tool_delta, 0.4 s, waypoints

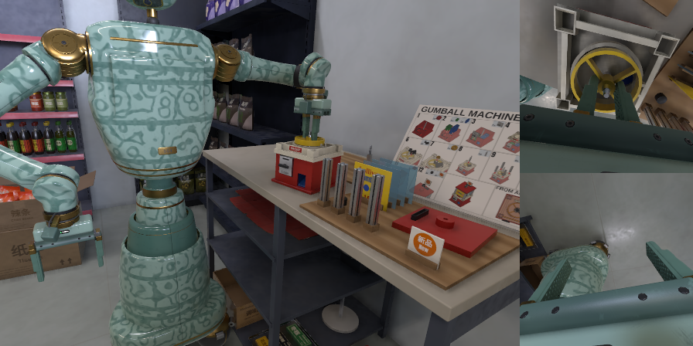R -436 437 617, 0 100 0, -86 0 -52, 110. L 166 166 956, 0 100 0, 67 0 -74, 24. Base. Camera 1143, 1 29 96, 100 -3 0

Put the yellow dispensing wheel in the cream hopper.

R500500500 L499500511500500500477 B500500500
